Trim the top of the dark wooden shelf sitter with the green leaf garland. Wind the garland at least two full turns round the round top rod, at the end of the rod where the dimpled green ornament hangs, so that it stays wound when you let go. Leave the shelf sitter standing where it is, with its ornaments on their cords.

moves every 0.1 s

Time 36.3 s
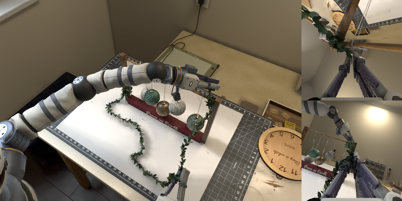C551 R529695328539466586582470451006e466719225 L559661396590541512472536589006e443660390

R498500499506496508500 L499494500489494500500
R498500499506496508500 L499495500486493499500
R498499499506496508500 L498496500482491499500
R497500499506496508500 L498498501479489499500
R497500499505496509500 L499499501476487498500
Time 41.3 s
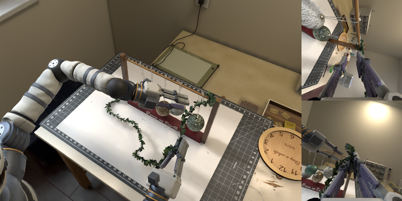C551 R525662337544475586582471450006e476704230 L529668380594533500533406511026e416660412

R502488508496501498500 L504517497543513500500
R503489508496501498500 L508517498543512501500
R503489508496501498500 L510516499542511501500
R503489508496501499500 L512516500542511501500
R503490508497501499500 L513515500540511501500
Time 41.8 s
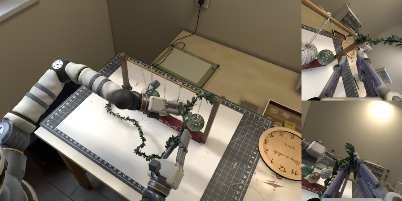C551 R527656341545479587580465450006e479696233 L534677379594533506529428436026e420658410

L509509501526507501500
hold
R500500500
hold
R500500500499500500500
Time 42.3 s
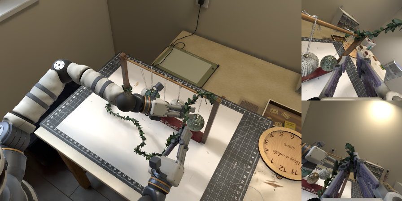C551 R527655342545480587579464450006e480694234 L536679379594532507526439425026e422657408

hold
hold
R498498509492502492500
R496496518483504484500
R496494522480504481500
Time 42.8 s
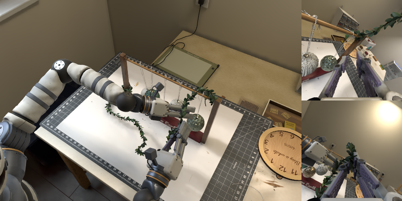C551 R526654347546486588571446455006e482688235 L536678379594532507526439425026e422657408

R498494520481503483500
R500493519483502485500
R502493519486501488500
R505492518489500492500
R508492517491500495500
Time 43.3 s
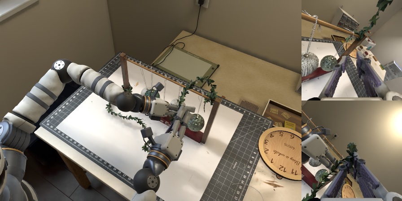C551 R527650357546498589555422470006e482668242 L536679379594532507526439425026e422657408

R511492517493500497500
R511492518494500498500
R512492519495501498500
R512493519496501499500
R512495519497500500500
